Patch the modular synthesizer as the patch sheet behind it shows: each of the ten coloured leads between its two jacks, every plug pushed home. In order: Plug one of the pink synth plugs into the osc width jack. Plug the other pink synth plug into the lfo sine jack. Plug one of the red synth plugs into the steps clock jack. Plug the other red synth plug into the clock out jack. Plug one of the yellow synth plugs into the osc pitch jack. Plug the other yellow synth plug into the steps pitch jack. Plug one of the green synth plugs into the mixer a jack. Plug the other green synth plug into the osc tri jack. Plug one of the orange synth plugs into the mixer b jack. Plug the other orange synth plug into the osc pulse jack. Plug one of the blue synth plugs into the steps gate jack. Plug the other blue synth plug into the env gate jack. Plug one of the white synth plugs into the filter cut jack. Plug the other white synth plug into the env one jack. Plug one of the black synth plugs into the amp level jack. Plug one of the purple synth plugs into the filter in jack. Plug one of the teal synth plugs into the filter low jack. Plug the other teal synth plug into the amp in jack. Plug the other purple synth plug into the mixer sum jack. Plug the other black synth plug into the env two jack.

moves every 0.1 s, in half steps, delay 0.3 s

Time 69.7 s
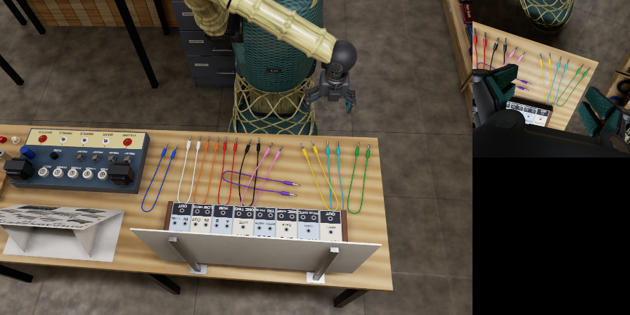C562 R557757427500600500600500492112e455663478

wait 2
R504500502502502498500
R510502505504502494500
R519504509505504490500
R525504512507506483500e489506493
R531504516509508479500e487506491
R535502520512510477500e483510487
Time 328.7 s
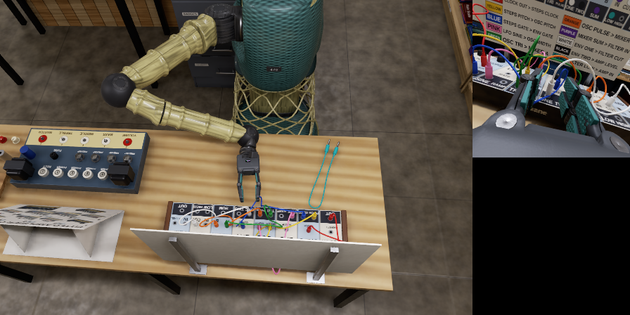C562 R491807373502506400400500498050e385747446

R504524500
R502538500
R500536500
R496524500
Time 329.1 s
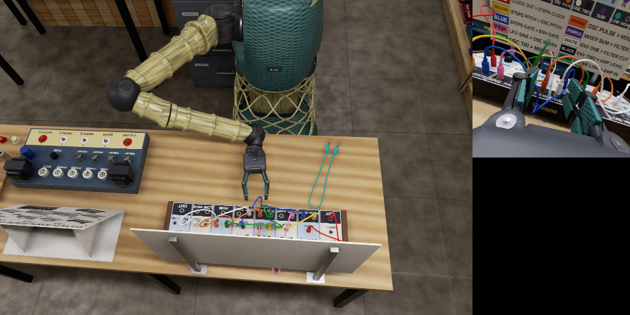C562 R497808374501507400400500499056e390748442

R482510503
R468502504
R454500503
R448500504
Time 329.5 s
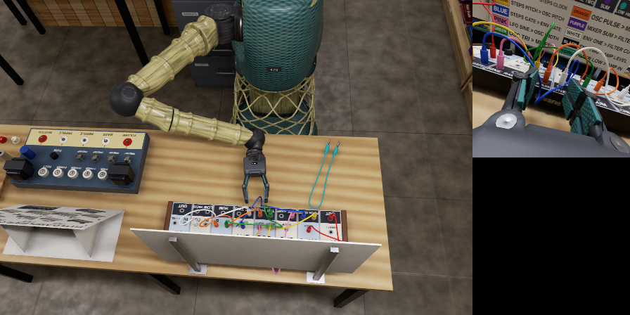C562 R496815374501507400400500499056e390753440

R460500503
R478498502
R492492501
R500484500498500500500e504488502
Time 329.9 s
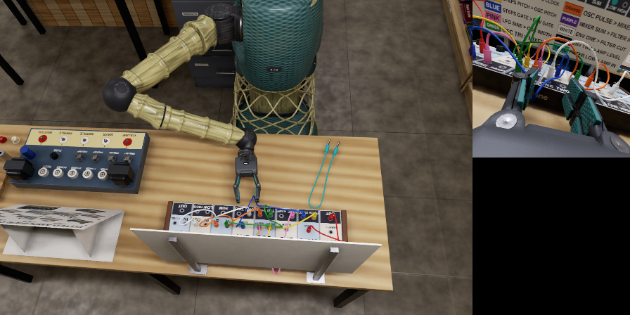C562 R487816375502507400400500498056e382753446

R502470502496500500500
R506456502494500500485
R516454499494502500500
R528462498496502500481
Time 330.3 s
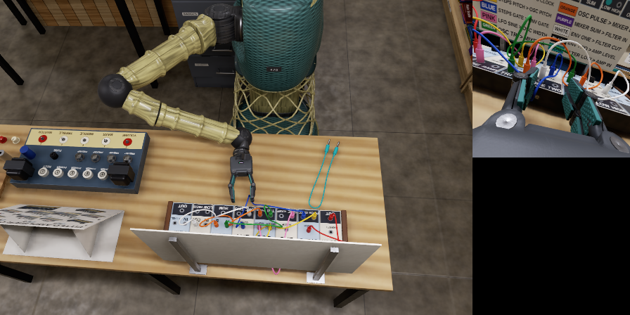C562 R484814375502507400400500498056e380751449

R528478498498500500500
R518492499
R508498499
hold
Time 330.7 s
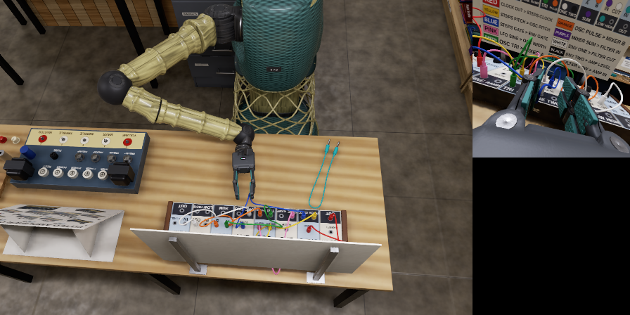C562 R487805375501503400400500499034e382747448

hold
hold
hold
R506500500500500500504
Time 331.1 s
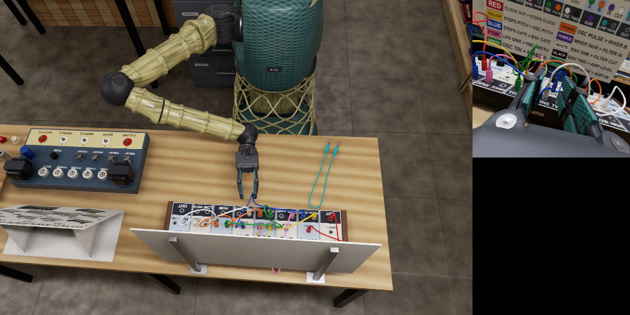C562 R490804374501503400400500499034e384746447

R512500501500500500518
R520498503
R524498504500500500508
R522492504
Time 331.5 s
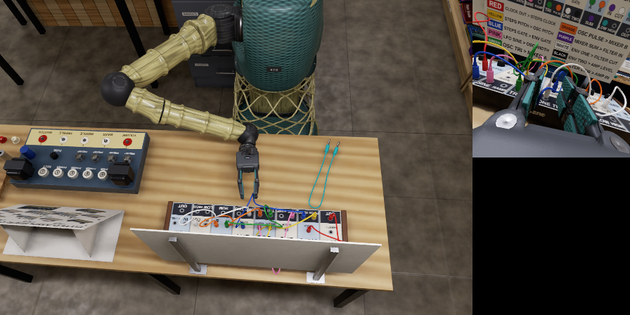C562 R491804374501503400400500499039e384747446

R514486503
R506486502
R500490498500500500495
R493494492
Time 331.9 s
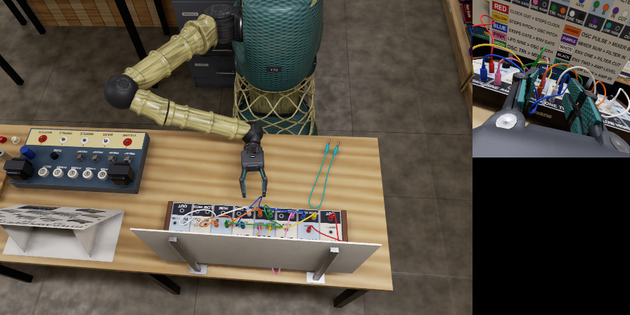C562 R495803375501503400400500499056e388746444

R487496487498500500476
R483498481
R480500479
R483500483
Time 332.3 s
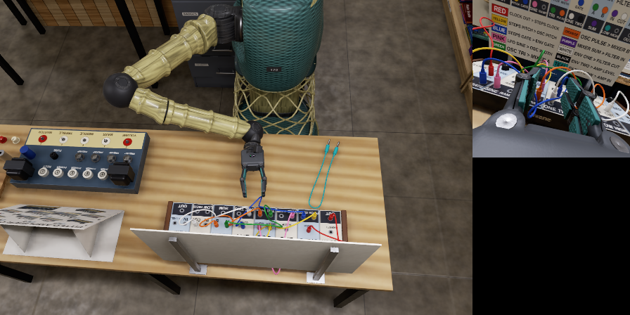C562 R494801374501503400400500499047e388745444

R489498491
hold
hold
hold
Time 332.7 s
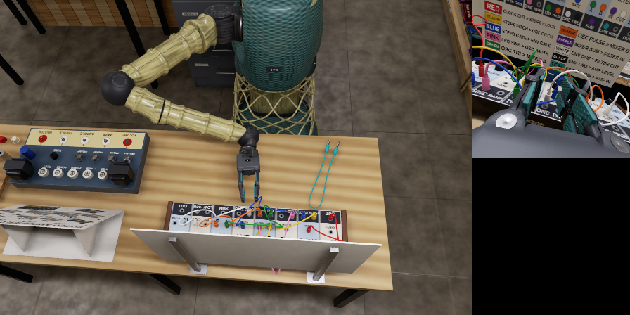C562 R491801370501502400400500499032e385745446

R502500496
R501500492500500500496
R501500480
R498500470500500500495
R498504466
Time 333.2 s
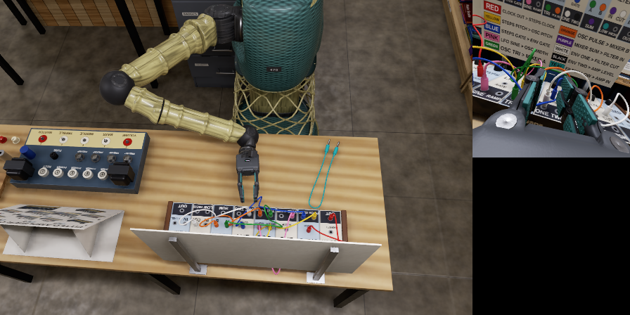C562 R490801370501502400400500499032e384745447

R500510470
R501518480
R499524492
R500524498
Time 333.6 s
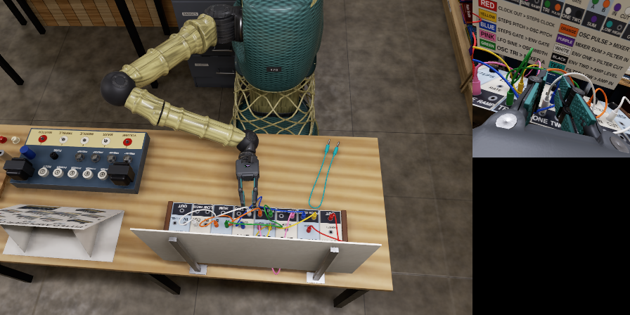C562 R490802364501502400400500499025e385746446

R500522500
R502516500e508500493
R502508500e508496495
Re498500500
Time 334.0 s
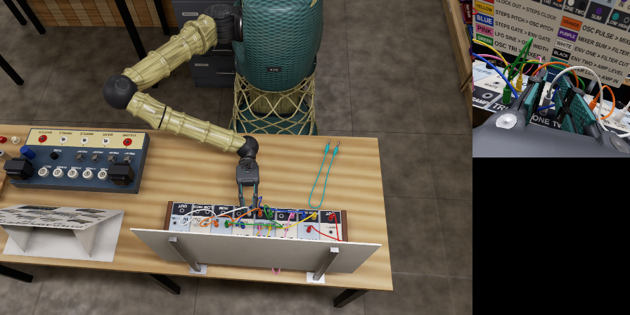C562 R490806361501502400400500499025e386748444

hold
R500500500500500500475
hold
hold
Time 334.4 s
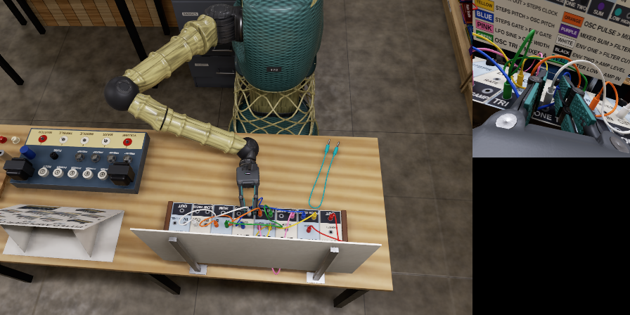C562 R490808361501502400400500499025e387749443

hold
hold
hold
R500502500
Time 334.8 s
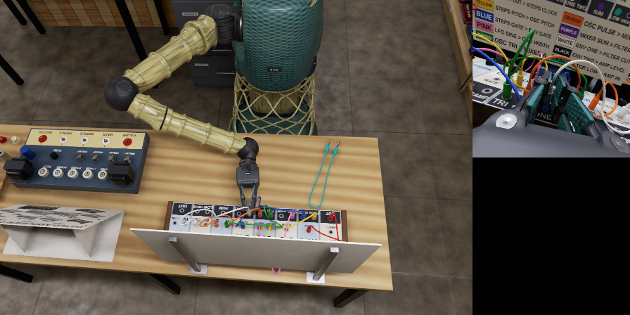C562 R490808361501502400400500499012e387749443

R500506500
R500512500
R502516500
R502520500
R502520500
R500520500
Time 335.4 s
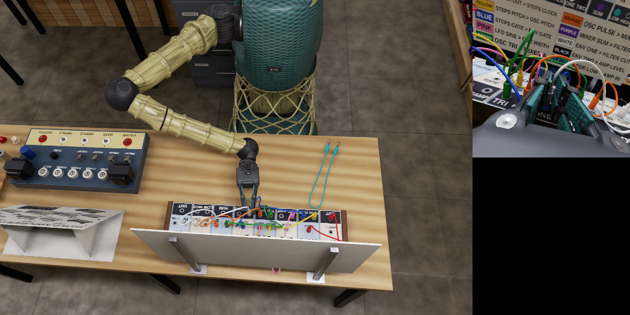C562 R490809361501501400400500499012e387750443

R500520500
R500522500
hold
hold
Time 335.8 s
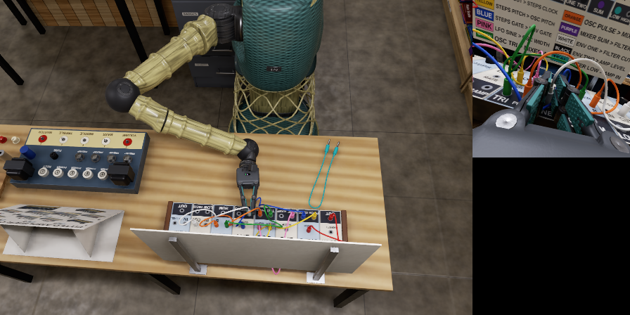C562 R490810361501500400400500499012e387751443

R502512500506500500510
R500502500506500500508
R500490504
R501484518
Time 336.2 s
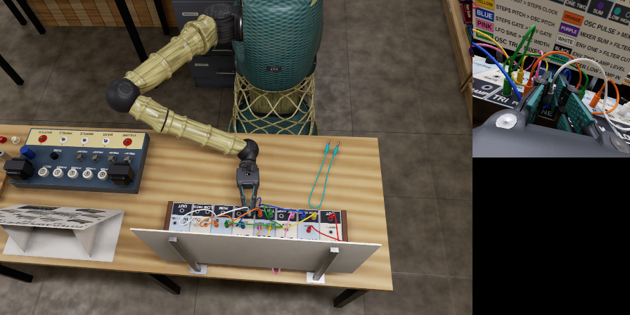C562 R490810361501500400400500499012e387751443

R501488540
R498490560
R499486574
R499478576500500500513
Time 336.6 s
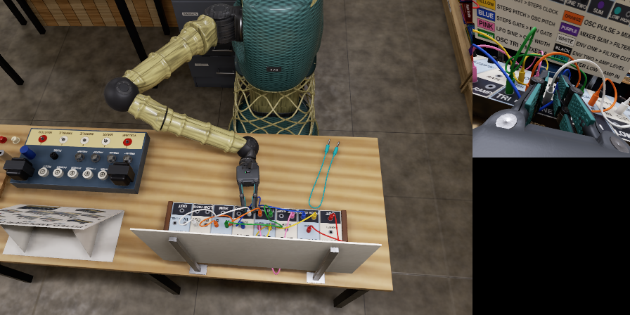C562 R490809364501502400400500499020e387750443

R500466556e491478515
R500458534498500500529
R501464516
R500480504
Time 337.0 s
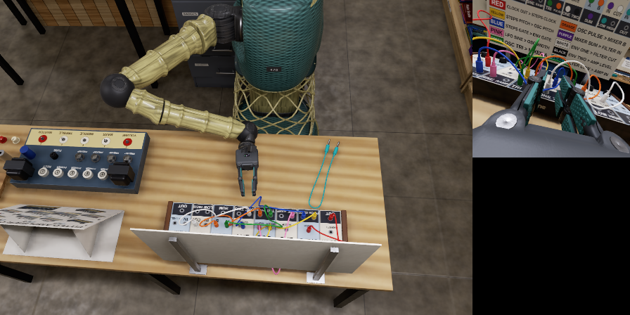C562 R490806379502503400400500498033e383749447

R500492498
hold
hold
B499500500
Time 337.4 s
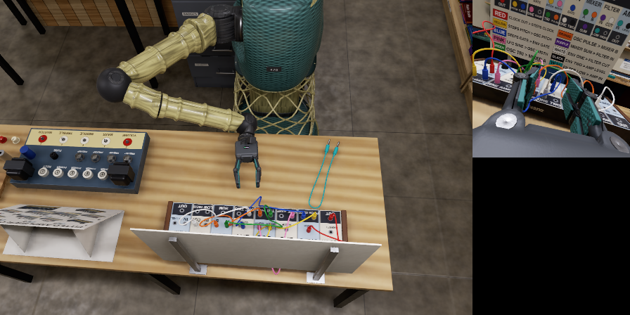C562 R490799382501502400400500499055e382744449

B491500500
B479500500
R501494508 B473500501
B477500502
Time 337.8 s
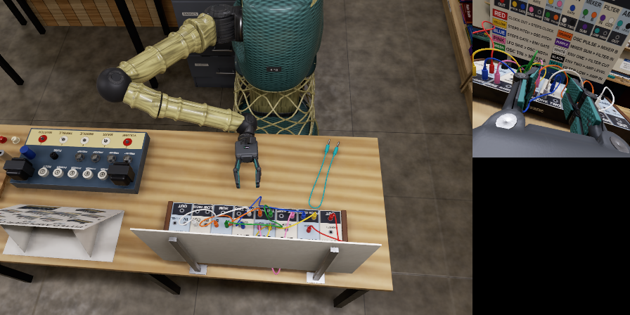C562 R490800383501502400400500499055e382744449

B489500503
B497500501
B498500499
B497500498
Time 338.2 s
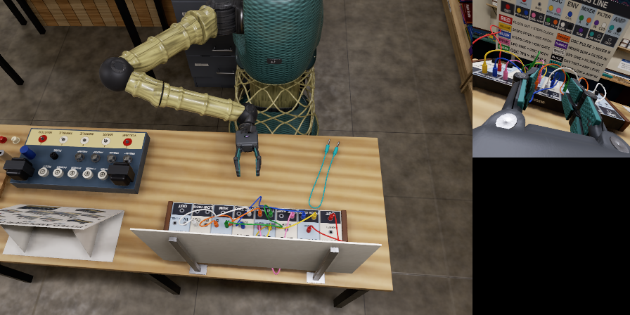C562 R490799393501502400400500499055e382744459

B496500499
B496500499
B496500500
B495500500
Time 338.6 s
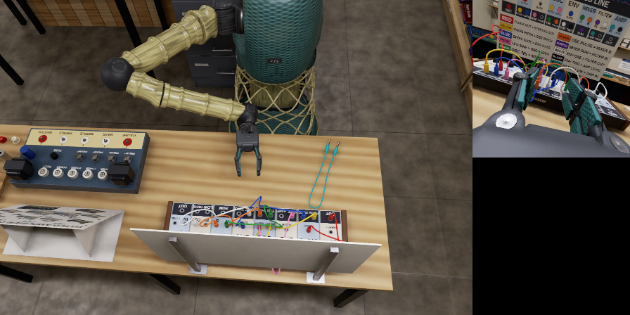C562 R491799394501502400400500499055e383744460

B493500500
B492500500
B492500500
B492500500
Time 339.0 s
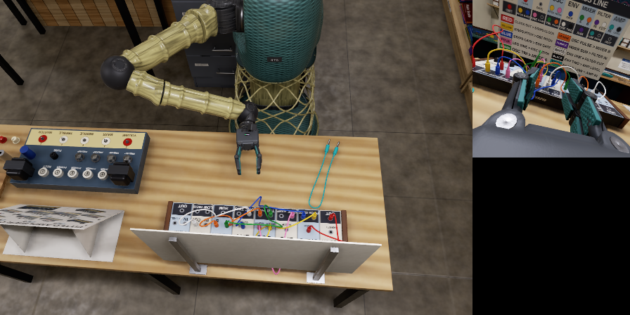C562 R491799396501502400400500499055e383744462

B491500500
B490500500
B490500500
B490500500
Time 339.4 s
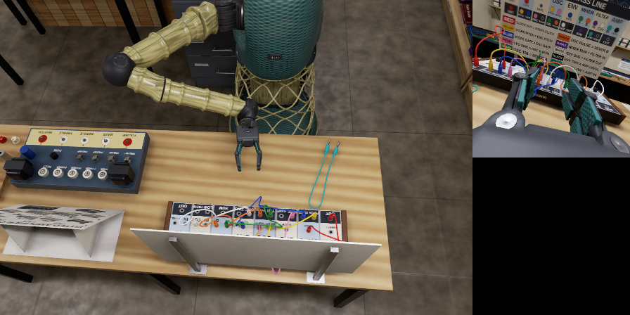C562 R491799399501502400400500499055e383744466

B489500500
B489500500
B489500500
B489500500
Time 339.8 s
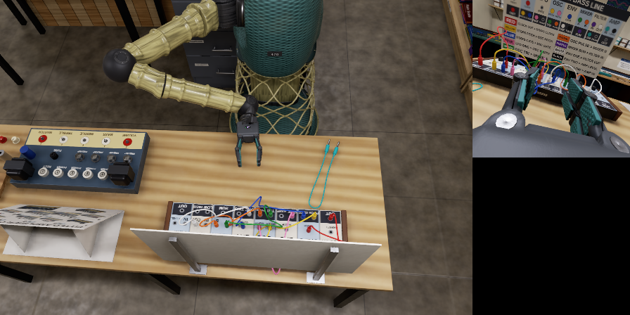C562 R491799404501502400400500499055e383744470

B490500500
B490500500
B490500500
B490500500
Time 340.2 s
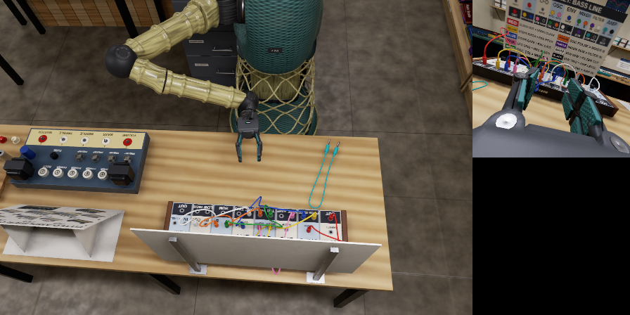C562 R492799409501502400400500499055e384744475

B490500500
B491500500
B492500500
B492500500
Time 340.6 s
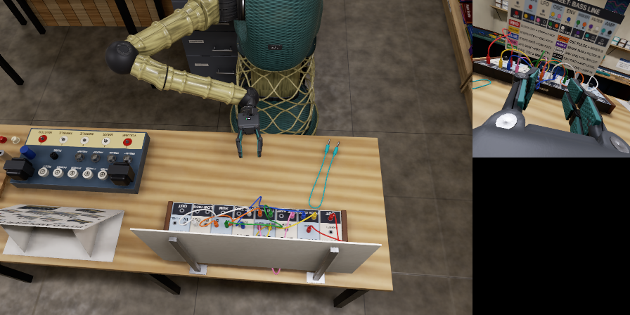C562 R492799413501502400400500499055e384744479

B493500500
B494500500
B494500500
B495500500
